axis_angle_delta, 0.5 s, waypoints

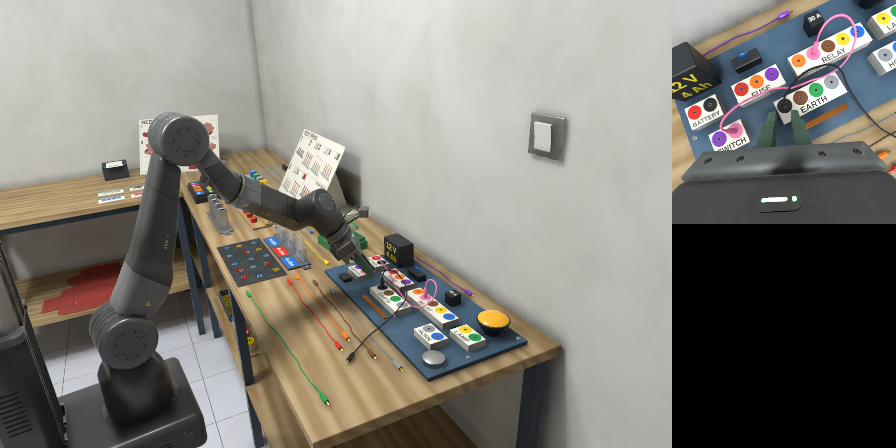R 657 -56 882, 49 -27 -83, -47 -88 0, 20. Base. Camera 52 -1012 1483, 44 81 -38, 87 -49 -6

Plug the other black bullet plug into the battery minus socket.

position: -6.8 -1.2 7.3; rotation: 0.28 0.76 0.59 22.6
base: 0.0 0.0 0.0
